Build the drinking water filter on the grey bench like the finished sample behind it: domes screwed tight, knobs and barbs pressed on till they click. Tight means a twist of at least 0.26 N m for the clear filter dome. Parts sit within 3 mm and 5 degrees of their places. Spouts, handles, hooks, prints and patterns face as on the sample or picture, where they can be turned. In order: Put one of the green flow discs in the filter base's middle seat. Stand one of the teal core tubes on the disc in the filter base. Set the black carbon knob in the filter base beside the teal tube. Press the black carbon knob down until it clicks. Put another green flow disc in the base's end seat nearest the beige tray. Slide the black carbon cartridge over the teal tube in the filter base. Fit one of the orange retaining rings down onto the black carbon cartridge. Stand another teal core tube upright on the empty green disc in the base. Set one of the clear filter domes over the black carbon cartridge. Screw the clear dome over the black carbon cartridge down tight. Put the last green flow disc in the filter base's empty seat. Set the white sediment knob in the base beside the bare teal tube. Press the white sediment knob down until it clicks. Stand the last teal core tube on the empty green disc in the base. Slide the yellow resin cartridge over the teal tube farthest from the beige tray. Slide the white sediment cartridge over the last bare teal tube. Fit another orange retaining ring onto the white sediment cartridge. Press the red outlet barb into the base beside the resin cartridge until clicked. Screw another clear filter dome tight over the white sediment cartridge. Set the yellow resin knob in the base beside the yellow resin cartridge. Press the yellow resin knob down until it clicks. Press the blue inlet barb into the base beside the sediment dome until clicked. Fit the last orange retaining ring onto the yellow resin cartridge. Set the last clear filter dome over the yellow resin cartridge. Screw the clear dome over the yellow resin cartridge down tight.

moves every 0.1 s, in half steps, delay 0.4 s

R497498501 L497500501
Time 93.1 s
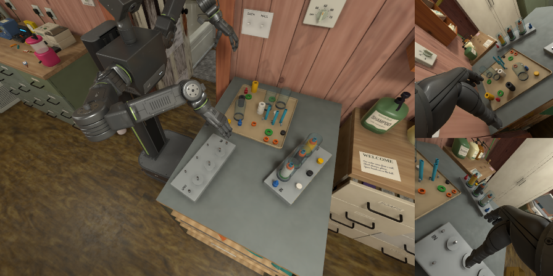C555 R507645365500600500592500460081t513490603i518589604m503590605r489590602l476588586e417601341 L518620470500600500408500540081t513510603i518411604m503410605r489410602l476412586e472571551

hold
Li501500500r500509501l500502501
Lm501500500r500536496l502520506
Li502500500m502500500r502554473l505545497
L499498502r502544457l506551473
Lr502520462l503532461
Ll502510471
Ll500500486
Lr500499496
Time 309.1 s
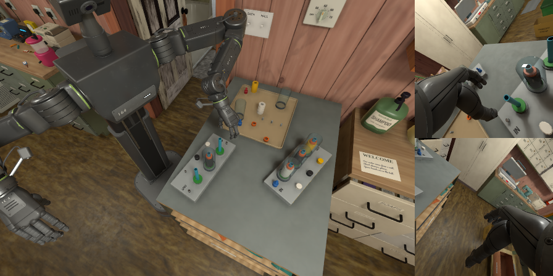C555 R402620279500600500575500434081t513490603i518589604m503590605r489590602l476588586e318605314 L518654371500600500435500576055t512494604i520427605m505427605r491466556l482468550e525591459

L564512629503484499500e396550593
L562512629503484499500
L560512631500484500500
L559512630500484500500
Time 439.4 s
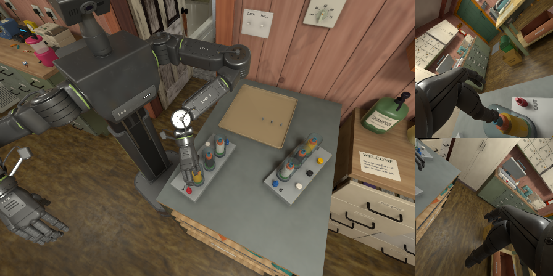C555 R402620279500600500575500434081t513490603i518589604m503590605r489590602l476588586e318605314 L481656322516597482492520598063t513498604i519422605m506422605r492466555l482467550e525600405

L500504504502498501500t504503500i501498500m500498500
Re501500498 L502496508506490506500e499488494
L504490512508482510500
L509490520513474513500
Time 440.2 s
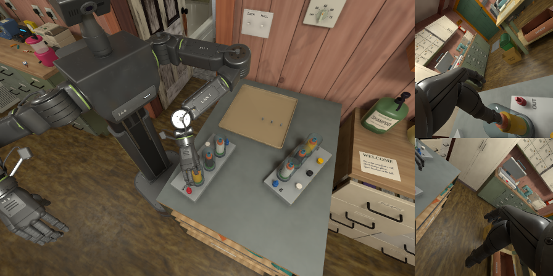C555 R402620279500600500575500434081t513490603i518589604m503590605r489590602l476588586e318605314 L482656323515598485488517598069t516503605i520421605m506421605r492466555l482467550e525598405

L511506528511474516500
L507508519507482511500
L503518511
L501538506e499516497
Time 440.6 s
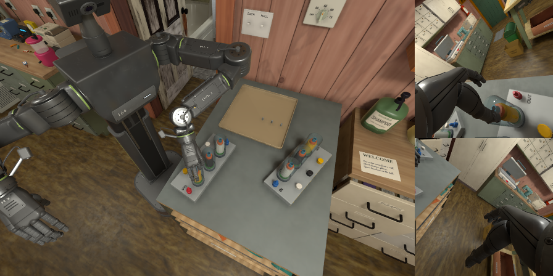C555 R402620279500600500575500434081t513490603i518589604m503590605r489590602l476588586e318605314 L483655328507600494470508595068t513501605i520421605m506421605r492466555l482467550e526598406

L501550503
L501542503
hold
hold
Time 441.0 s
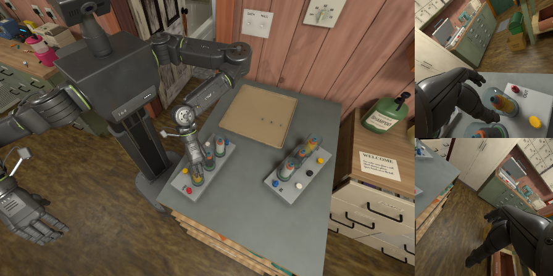C555 R402620279500600500575500434081t513490603i518589604m503590605r489590602l476588586e318605314 L485657331500600500459500591068t513501605i520421605m506421605r492466555l482467550e526599408

hold
hold
Lt500497500i500505500m500504500
Lt500495500i500506500m500505500
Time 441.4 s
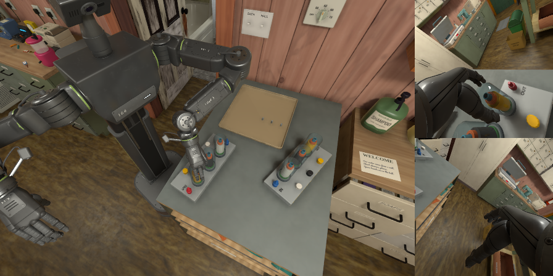C555 R402620279500600500575500434081t513490603i518589604m503590605r489590602l476588586e318605314 L485664331500600500459500591068t513501605i520421605m506421605r492466555l482467550e526602407

Li500506500m500505500
Lt500496500i500506500m500505500
Lt500496500i500506500m500505500
Lt500496500i500502500m500505500
Lt500496500i499500500m499500500
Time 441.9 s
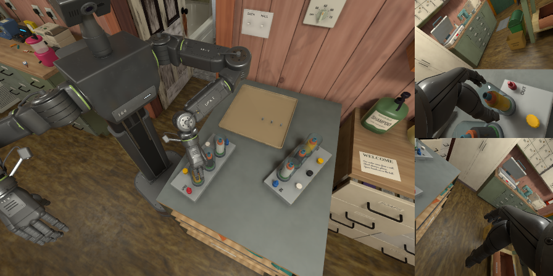C555 R402620279500600500575500434081t513490603i518589604m503590605r489590602l476588586e318605314 L485664331500600500459500591062t513499605i520424605m506424605r492466555l482467550e526602407

Li499503500m500501500
Lt501478497i499512499m500511498r500500499l500500499
Lt503462490i499522497m500520495r500500497l500500498
L501498503500506500500t504455485i498526495m499524493
L501500503500528500500l501500498
L501500503500550500500t504454483i497528494m499526492r500500498l501500498
L502502504500568500500t504454482r500500498
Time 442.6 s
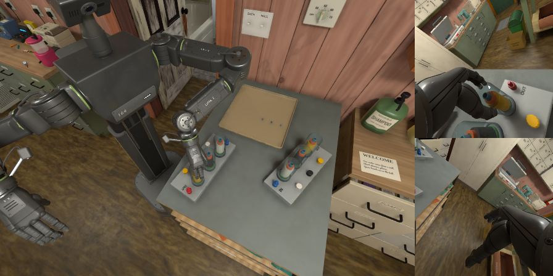C555 R402620279500600500575500434081t513490603i518589604m503590605r489590602l476588586e318605314 L485664331500600500459500591050t513492605i520429605m505429605r492466555l482467550e526602407

L502502504500574500500i498527494r500500498l500500498e507472530
L502502504499578502500
L500502504499578502500r499500498l500500498
L500504504499578502500
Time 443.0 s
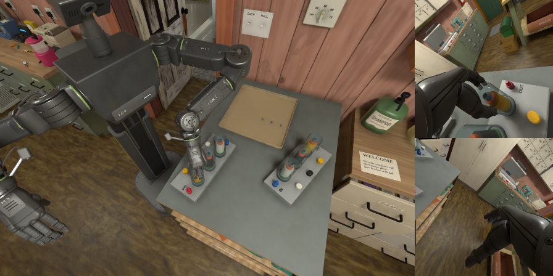C555 R402620279500600500575500434081t513490603i518589604m503590605r489590602l476588586e318605314 L485664331500600500474500597048t513491605i520431605m505430605r492466552l483467547e527601409

L501502503500576500500
L501502503498576499500r500499498l500499499
L502502501497576501500
L502502501497576501500
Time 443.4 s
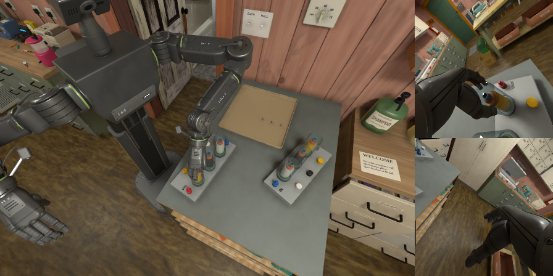C555 R402620279500600500575500434081t513490603i518589604m503590605r489590602l476588586e318605314 L485664331500600501517499599048t513491604i521431605m505430605r492466550l483467545e528596413

L501502503499578502500
L501502503499578502500
L501502503500580500500
L501502503500578500500
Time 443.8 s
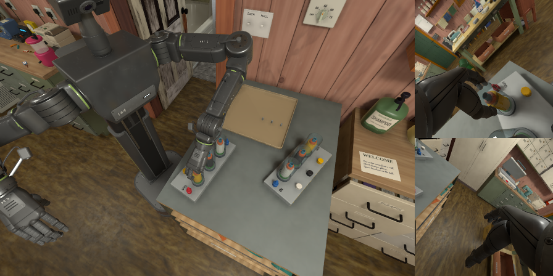C555 R402620279500600500575500434081t513490603i518589604m503590605r489590602l476588586e318605314 L485664331501600500556499583048t513492604i521431605m505430605r492465548l482466544e527592412

L501502503500578500500e483530452
L499502502502578501500
L499502502502578501500
L501502503502580501500e470504437
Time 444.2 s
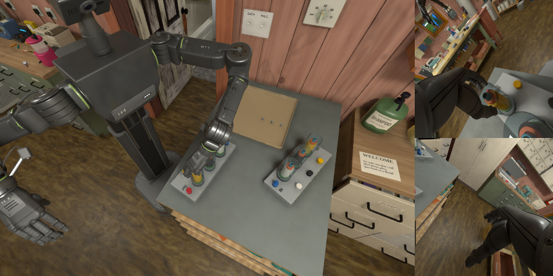C555 R402620279500600500575500434081t513490603i518589604m503590605r489590602l476588586e318605314 L485664331501600500585500552048t514491604i521431605m505430605r492465548l482466544e527600410

L500502504499580502500t500453483m501524493r500499499l500499499e467478431
L500502504500580500500e462456425
L500502507500576500500t493453482m501522493e462462432
R501496506 L501498506500482500500e507516516
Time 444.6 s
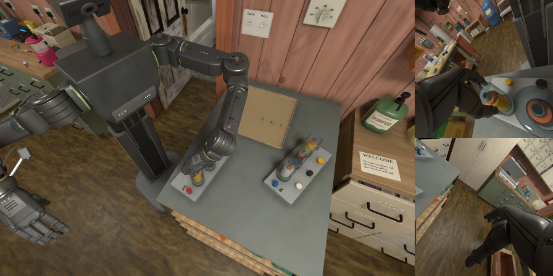C555 R402620279500600500575500434081t513490603i518589604m503590605r489590602l476588586e318606314 L485664331500600500599500513048t516492605i521431605m504431605r492465548l482466544e524605403

Re501498498 Lt486453482i500528493
hold
Lt490453481m502520493
Lt493454482m502523492
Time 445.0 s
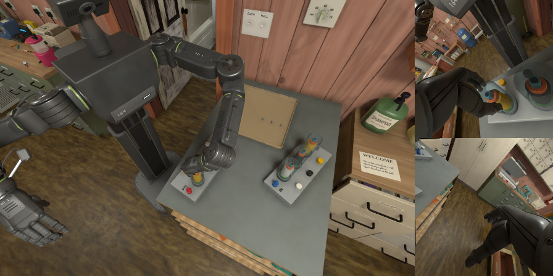C555 R402621279500600501575500434081t513490603i518589604m503590605r489590602l476588586e318605314 L484664330500600500596500474046t526491604i518430605m503434605r492464547l482465543e519600392

Lt496473494i500516498m501514497
L500496504t500497500i500501500m499501500
Lt501500500i499499500m499499500
Lt500501500i500498500m500498500
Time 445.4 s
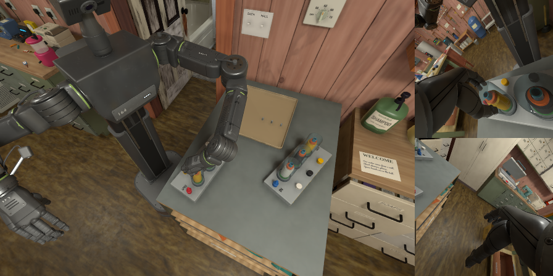C555 R402620280500600500575500434081t513490603i518589604m503590605r489590602l476588586e318605314 L485664330500600500600500496048t515491605i519430605m504431605r492464547l482465543e522604397

L500484504t500501500i500498500m500498500
L500458504t500502500i500498500m500498500e501470498
Re500494500 L500426504t499508499i500493500m501492500r500501502l500501502e502440501
L500396504t498509499i500490500m501490500r500502505l500501504e501422503
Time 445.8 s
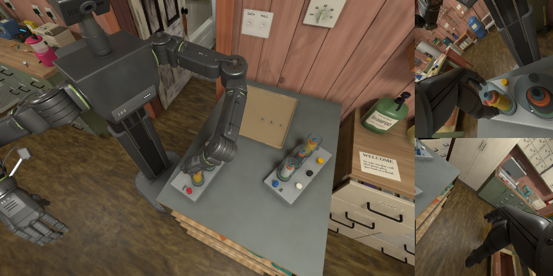C555 R402620279500600500575500434081t513490603i518589604m503590605r489590602l476588586e318605314 L485664331500600500600500495052t516494605i519428605m503430605r492464547l482465543e522604398

L498390503t497505500i501493500m502493500r500500504e500430504
L498400503i501499500m501499500r500500503e498446503
L499426502t498498501i501503500m501502500r500500502l501501503e496460502
L501458503t499498500i500504500e497480501
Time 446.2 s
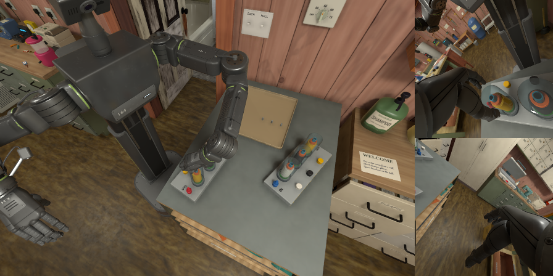C555 R402620279500600500575500434081t513490603i518589604m503590605r489590602l476588586e318604314 L485657331500600500600500495063t516499604i519422605m503424606r492465548l482466544e522600398

Lr500500502
Ll500500502
Lr500500502
hold
